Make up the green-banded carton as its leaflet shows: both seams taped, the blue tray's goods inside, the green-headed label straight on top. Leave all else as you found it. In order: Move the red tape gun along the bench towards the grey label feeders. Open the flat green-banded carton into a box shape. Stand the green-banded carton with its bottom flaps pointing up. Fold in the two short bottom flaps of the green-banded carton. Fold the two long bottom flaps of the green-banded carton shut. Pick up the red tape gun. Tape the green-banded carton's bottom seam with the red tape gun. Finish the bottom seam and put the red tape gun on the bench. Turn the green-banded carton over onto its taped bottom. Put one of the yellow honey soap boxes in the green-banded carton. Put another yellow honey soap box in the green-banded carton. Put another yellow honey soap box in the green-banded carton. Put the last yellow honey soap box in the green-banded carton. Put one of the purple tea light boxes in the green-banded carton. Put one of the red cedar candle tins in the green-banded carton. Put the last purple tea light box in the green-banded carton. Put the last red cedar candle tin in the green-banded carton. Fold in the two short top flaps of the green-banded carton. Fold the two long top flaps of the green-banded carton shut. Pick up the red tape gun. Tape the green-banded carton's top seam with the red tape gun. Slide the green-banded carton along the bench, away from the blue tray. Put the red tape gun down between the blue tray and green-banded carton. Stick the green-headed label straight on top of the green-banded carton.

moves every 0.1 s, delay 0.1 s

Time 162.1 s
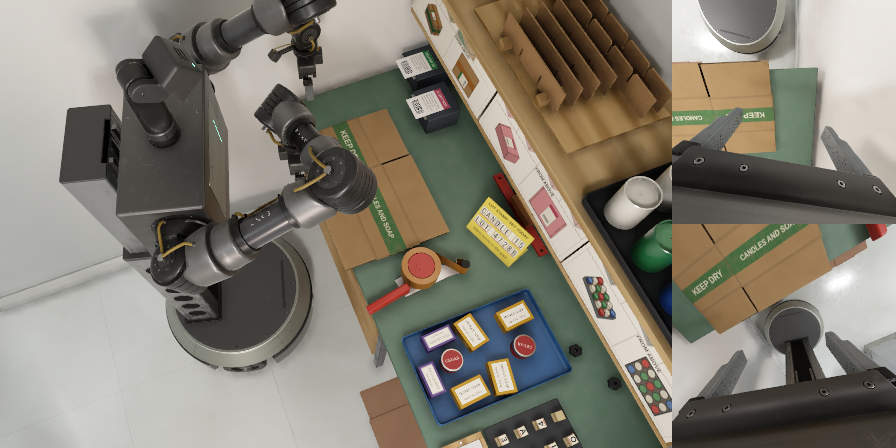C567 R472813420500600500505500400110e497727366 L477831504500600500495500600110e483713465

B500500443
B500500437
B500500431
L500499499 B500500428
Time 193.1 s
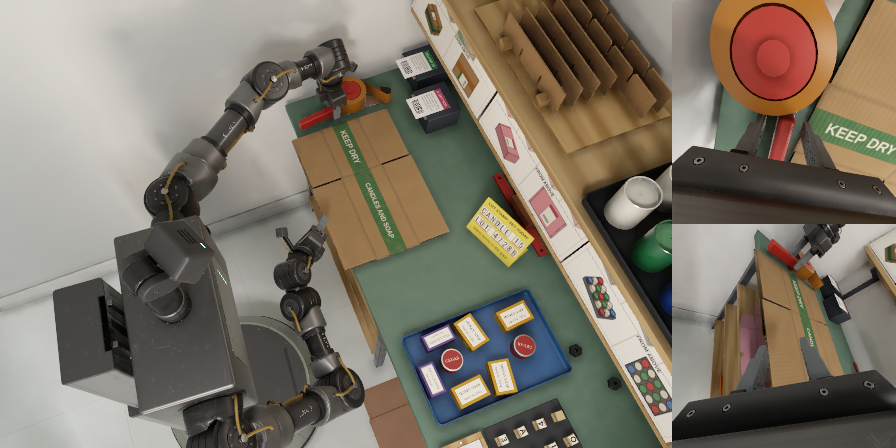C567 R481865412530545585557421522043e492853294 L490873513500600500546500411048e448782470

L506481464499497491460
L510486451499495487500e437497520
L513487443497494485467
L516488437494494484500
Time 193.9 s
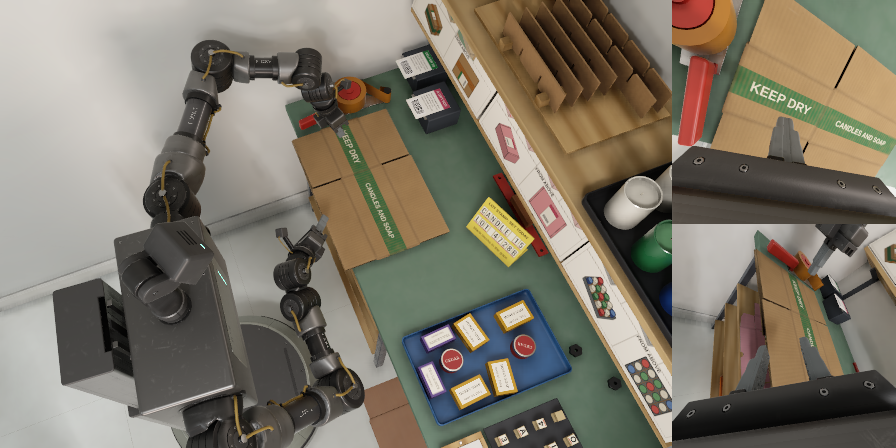C567 R481865412530544585557421522043e492853294 L499862472533594489553472420000e417782480

L523505432480494492500
L523506433478493494500
L523508433475493496500
L518507445478494498500
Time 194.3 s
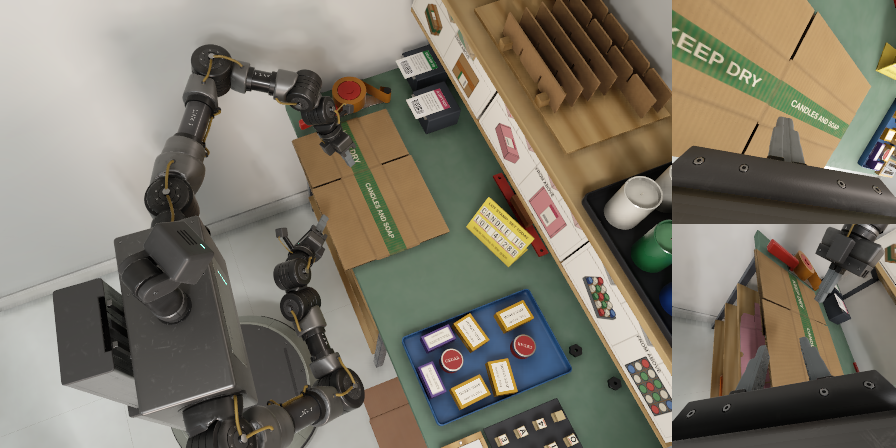C567 R481865412530545585557421522043e492853294 L506863450541587471556451433000e419787480

L510505467486497499500e507508498
Le503502499
hold
hold
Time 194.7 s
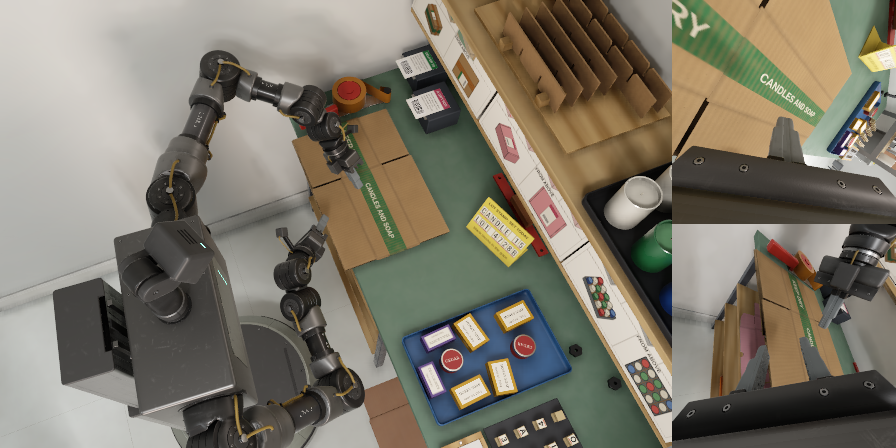C567 R481865412530544585557421522043e492853294 L509865438543581459558441444000e421789479

hold
hold
hold
R502507503 L500510500
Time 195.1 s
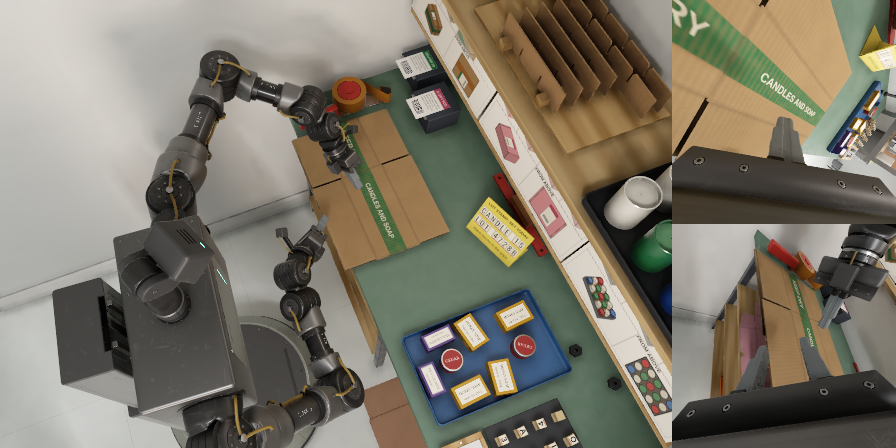C567 R481865412530545585557421522043e492853294 L509865438543581459558441444000e421789479

R505514505 L500520500500500501500
R507520507 L500528500
R508520508500500501500 L501528500
R506522506 L501529499
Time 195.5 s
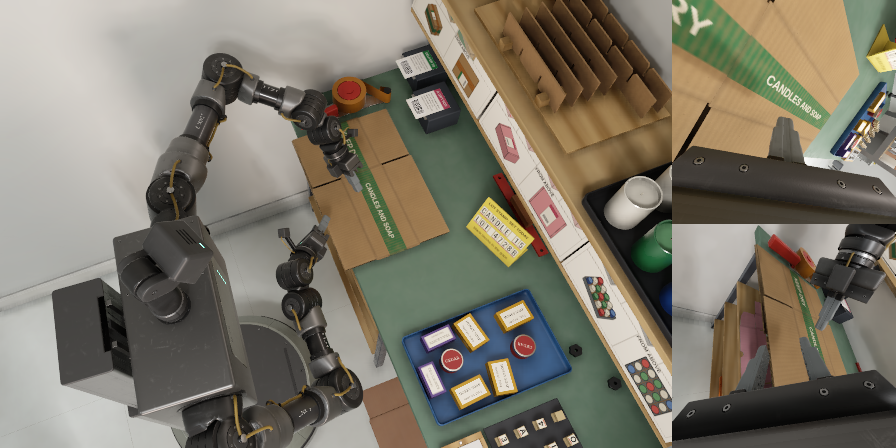C567 R483870414530545584557421522043e491853294 L509872438542581459558441444000e423793478

R505524505 L500528499
R506518503 L500520499
R509508504 L500509500
R511502504 L499508500501500501500
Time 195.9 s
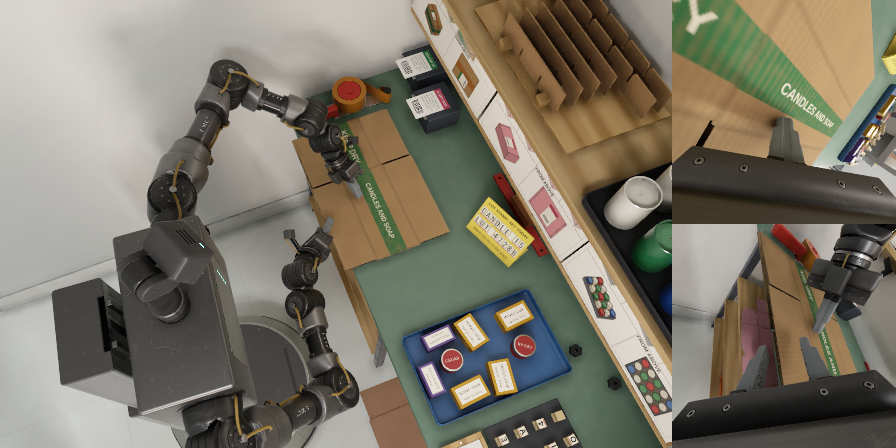C567 R485877415529544585558421521043e489854294 L509879438543580459558441444000e424796478

R511500505
R508496504500500498500
R505491502501500496500
R503488501502500494500
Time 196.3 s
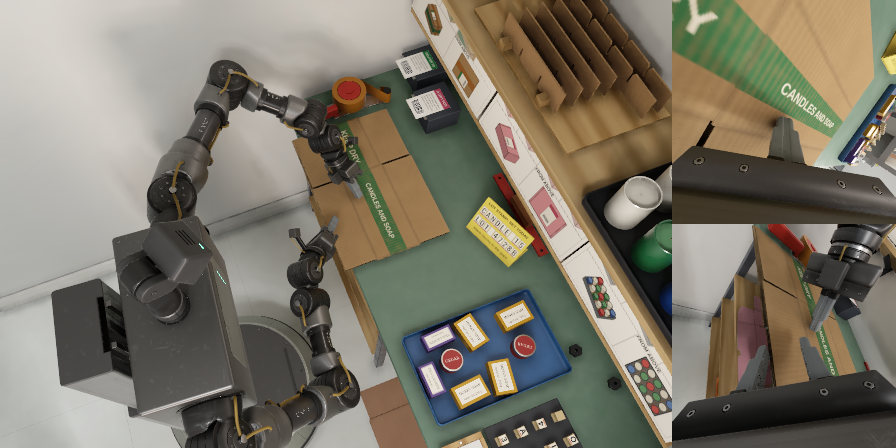C567 R488876417530544585556420521044e490853295 L509879438543581459558441444000e424796478

R503487502503500493500
R506492503504500491500
R510498505505501489500
R513503506506501488500
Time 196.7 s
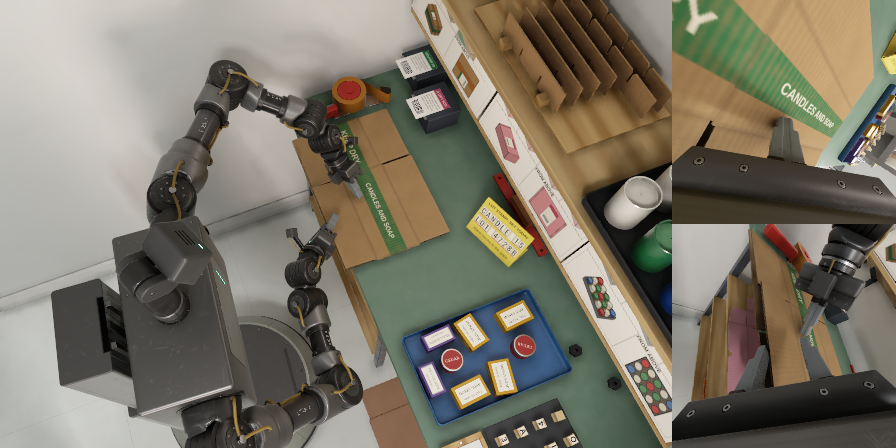C567 R489873417534537586547413518045e492852296 L510879438543580459558441444000e424796478

R514504506506501488500
R508503504504500491500e501499505
R501502501503500494460e500501504 Le504499500
R497501499501500497460
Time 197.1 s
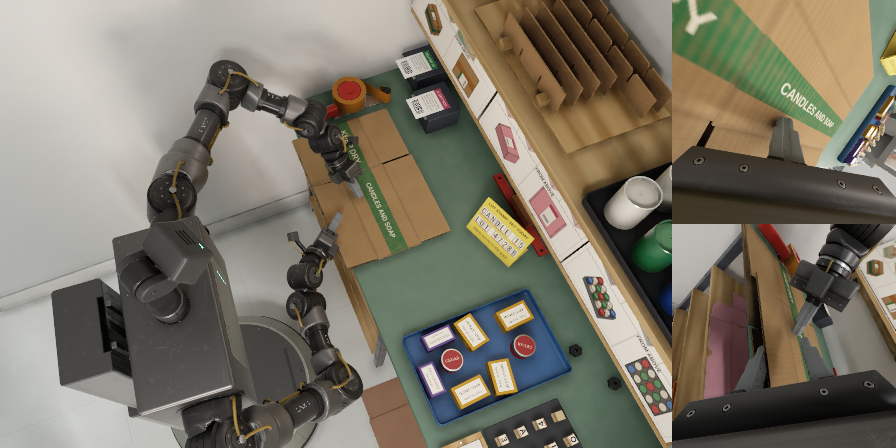C567 R492875418538529588537408514044e492852297 L510879438544580460558441444000e424796478

R498501500501500499460
R500499501500500500466
R501499501
hold
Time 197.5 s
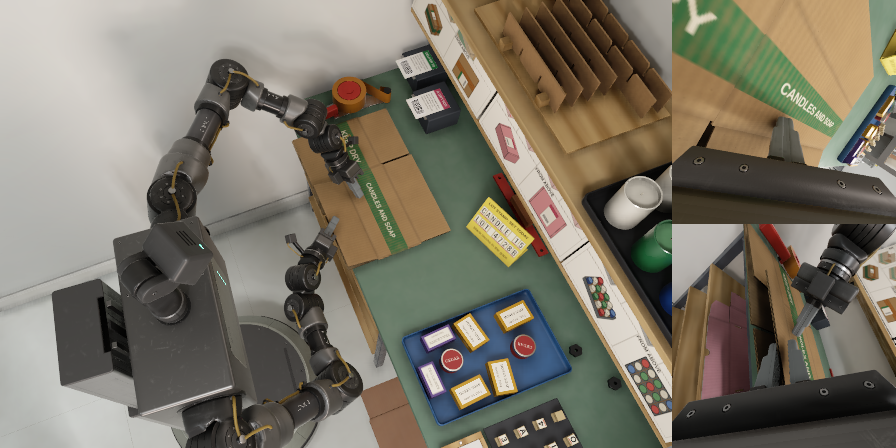C567 R491875418539527588535407513004e492852298 L510879438544580460558441444000e425796478

R501502501
hold
hold
L497497500
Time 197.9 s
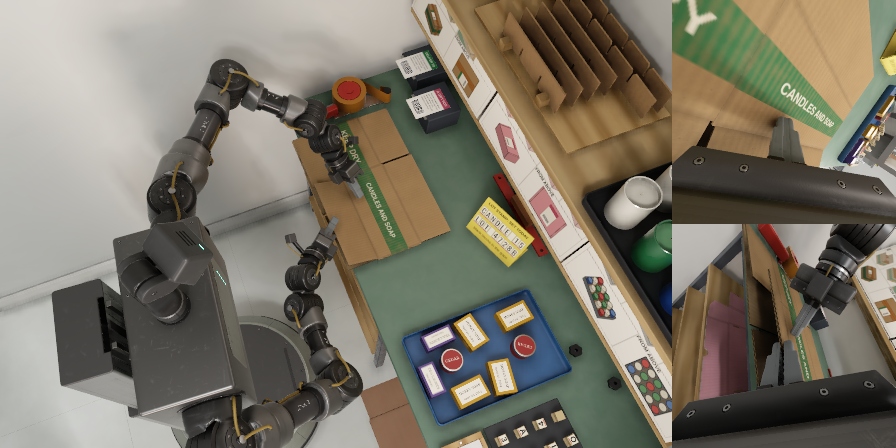C567 R491874418539526588534407513003e491852298 L510879438544580460557441444000e425796478

R501501500 L497486501
R504500495 L497479504
R507498487 L500476506
R513496475 L502479504
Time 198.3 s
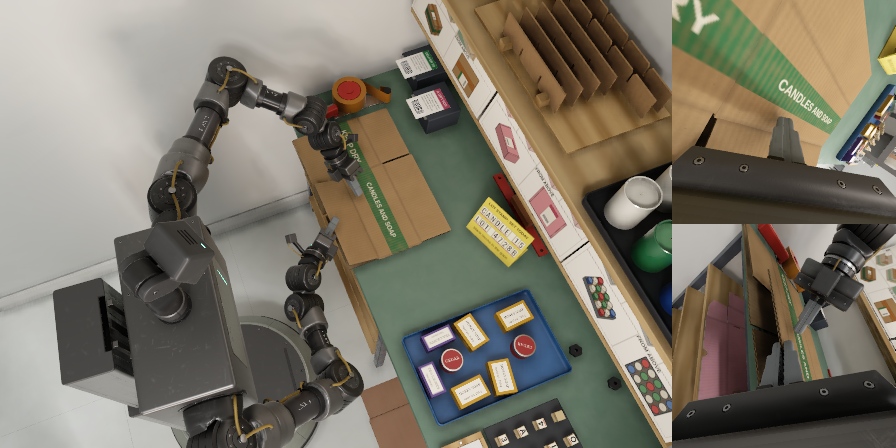C567 R492874416539526588534407513003e493852296 L509874440542581459558441444000e423793479

R519495466 L505483501
R524494457e526495459 L507487498
R528492451e529492452 L508490497
R529490447e529489448 L508491498
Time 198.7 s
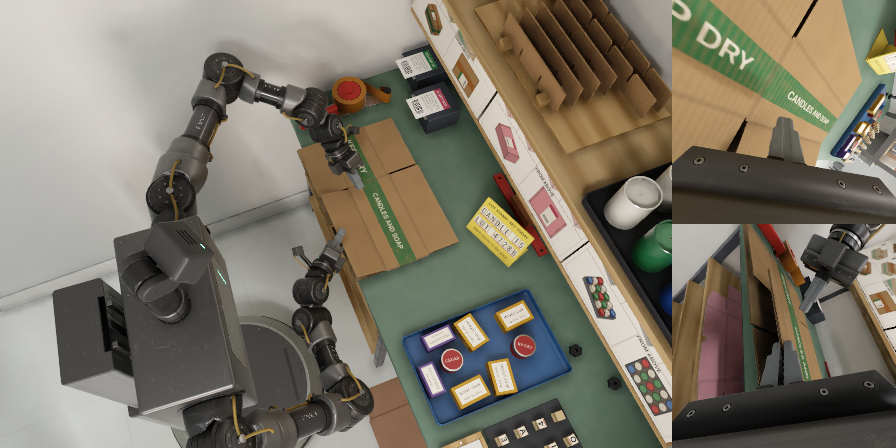C567 R499872403538527588534407513003e502850281 L511868440542581459558442444000e424790479

R529490446500500500500e526488446 L507493499
R529488446500500499500e524484445 L506494499
R528486447500500499500e521482445 L506497500
R526482453501500498500e517480450 L506500500
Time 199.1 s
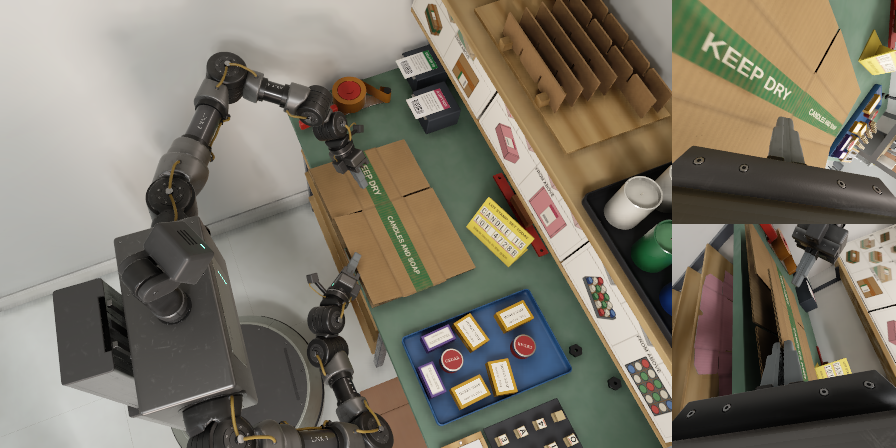C567 R510867380538526589533407513003e510845259 L514866439542581459558442444000e426790478

R522481459e513480457 L505502502
R514486475501500498500e508487474
Re503495489
hold
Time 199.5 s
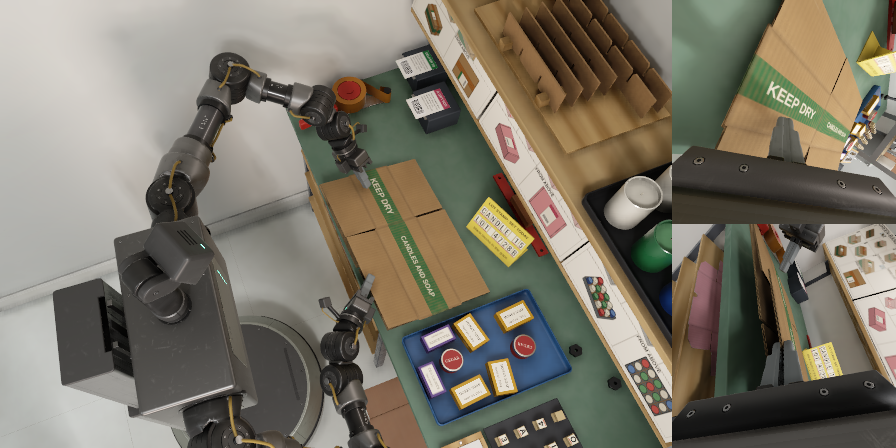C567 R515862369538525589532406513003e514839247 L515866440542581459558442443000e427790478

hold
hold
hold
hold
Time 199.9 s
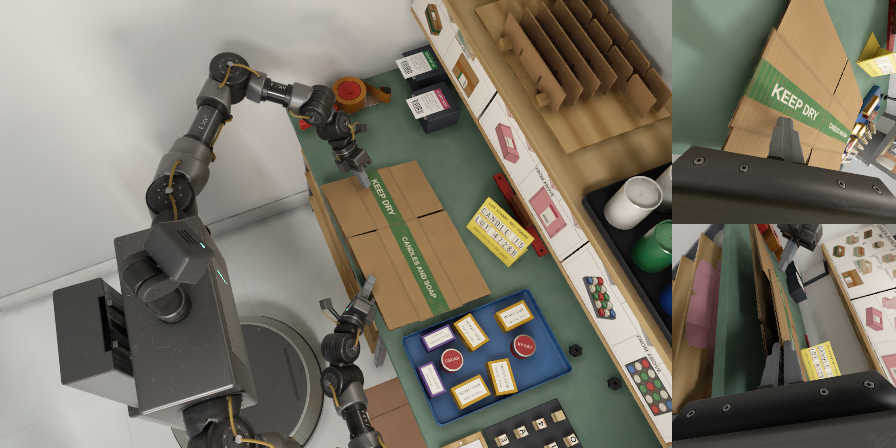C567 R515862369539524589531406512003e514839248 L515866440542581459558442443000e427790478

hold
L500501500
R500500501 L500501500
L500501500
hold
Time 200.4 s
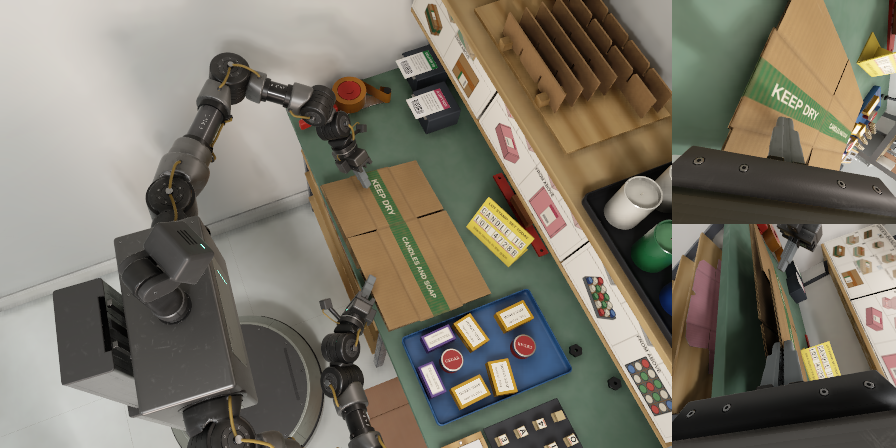C567 R516862369539524589531406512003e514839248 L515867440542581459558442444000e427790478

hold
hold
R499489502501500499500 L495506511
R499478504502500498500 L493512520499500499500
R500469504502500496500 L495521516497500497500
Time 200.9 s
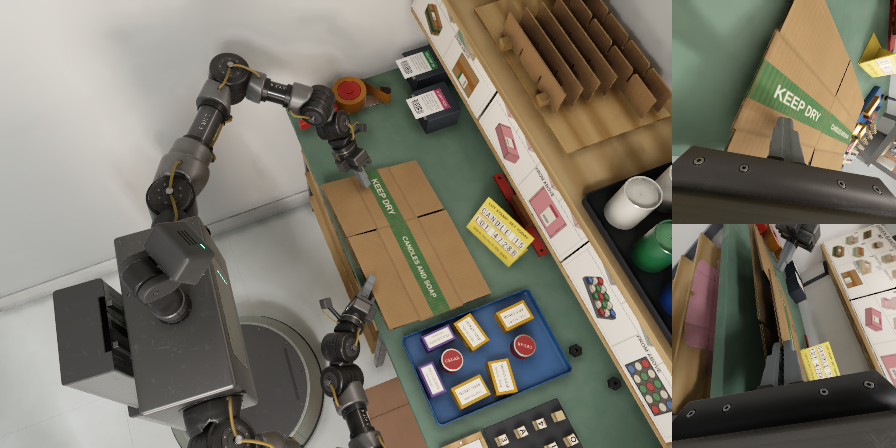C567 R515859370539524589530405512003e514839249 L514868443542581459558441444000e426791478

R501468502503499495500 L502525501496500495500
R503467501504499495500e508489502 L508526485495500495500
R503466502505500495500 L512523477495500494500
R501468506505500495500 L511517477494500494500
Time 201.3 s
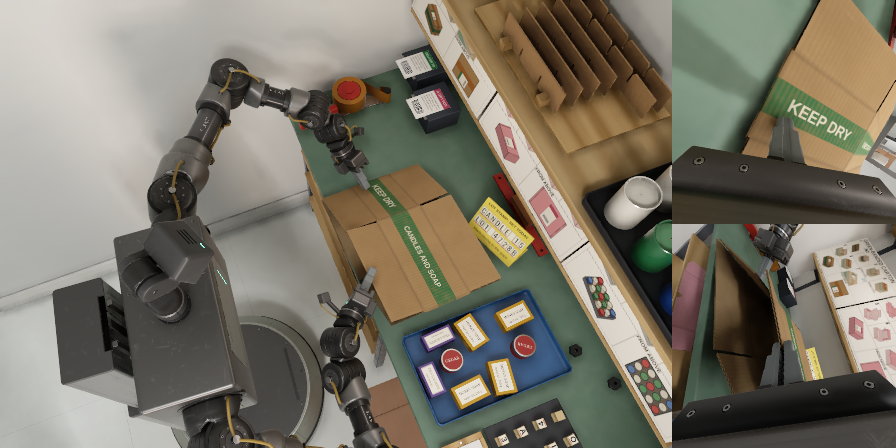C567 R516846371540520590522403511005e518834249 L517877440549574453553433448000e426797477

R498471511505501495500 L508512480494500493500
R494475519506500495500 L506514481494500495500
R493481526506500496500 L506516482494501495500
R490487535506499496500e491513537 L504519484494501496500
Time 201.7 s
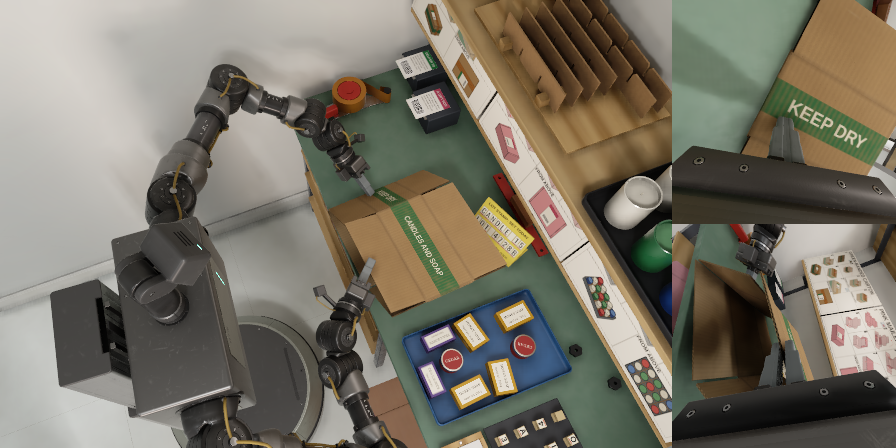C567 R514837375541514590516402509005e518835255 L519875437556565449547424454000e424800477

R488492542505499496500e489514544 L502522486495502497500
R486495547504500497500e486514550 L499525489496502499500
R484499549e484513551 L501522492497502500500
R482504546e483508548 L499512499499501500500
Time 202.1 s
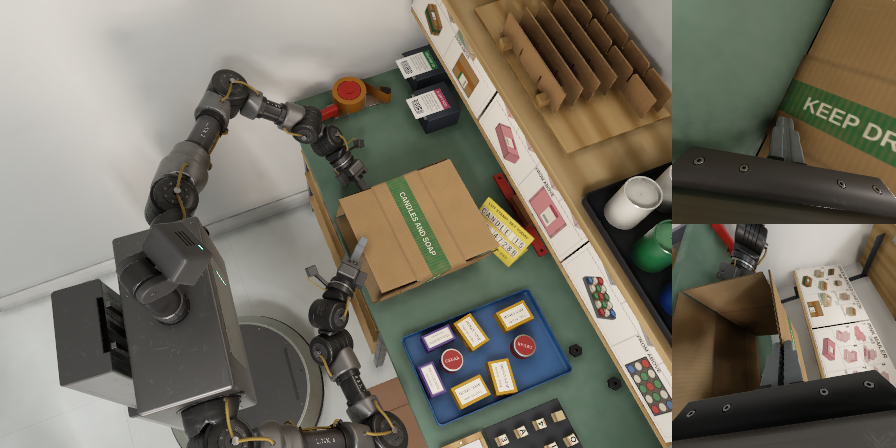C567 R508834392542507591510401503003e514839272 L519880435558559444542419460000e423805476

R481508543 L498504501
R481513542499500501500 L492493514
R481518542499500500500 L487482528
R480523542 L482473541
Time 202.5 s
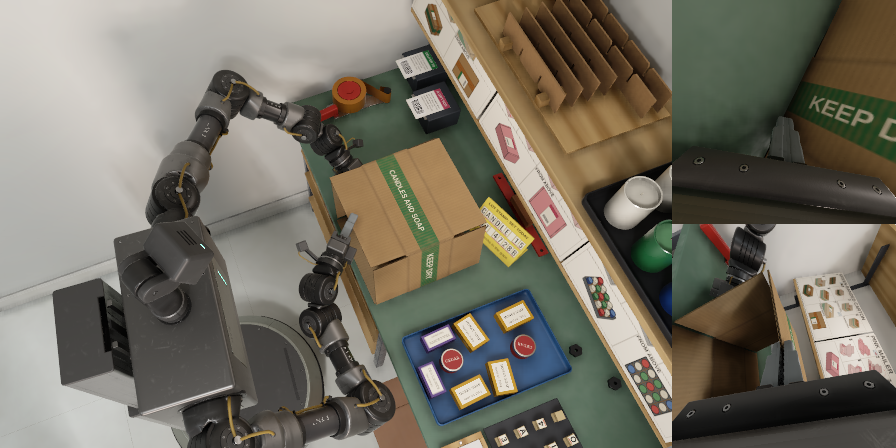C567 R503836406542506591509400502003e507842288 L516878440558559444542419459000e420803477

R481526540e476506534 L482473541500500500540
R483528535 L484474535498501499540
R487527528 L488475526497502497540
R491520517 L490476518495503495540
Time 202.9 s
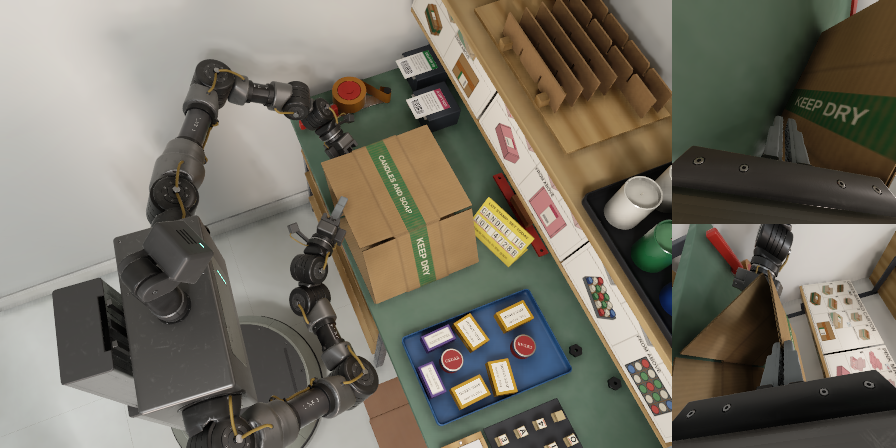C567 R497845421541506591509400502003e498845301 L510868454558557442541418460020e413797479

R497511507 L492477511494504494540
L493478507493505493537
L494475505492505492500
L494475504491505491500
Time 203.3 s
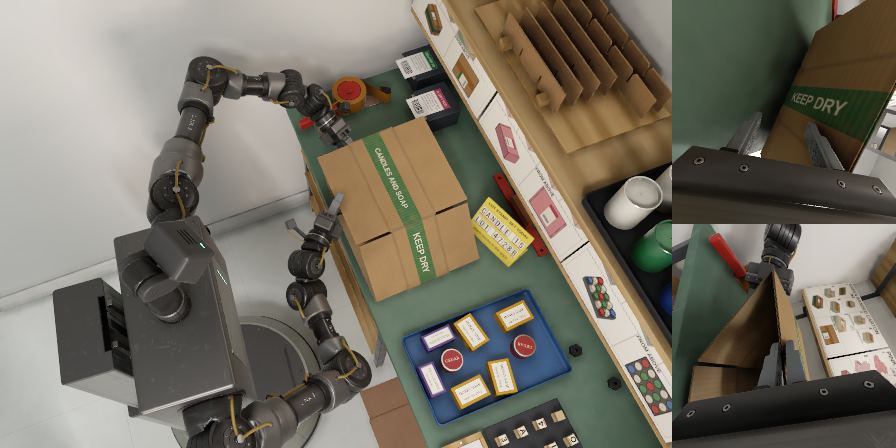C567 R496845423541504591509400501010e497845302 L508860458559548435533412465068e410795480

L494475504492505491500
L496483502494504494500
L498491500
hold
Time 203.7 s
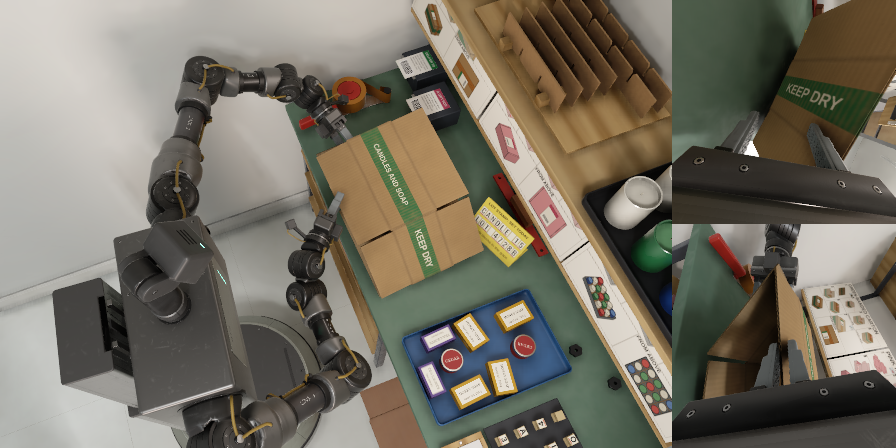C567 R496845423541504591508400501012e496845302 L506854460559539429526408470068e409795480

R502506497
R508495484
R515483468 L501497498
R521476455498500500500e533490463 L505498492499501498500
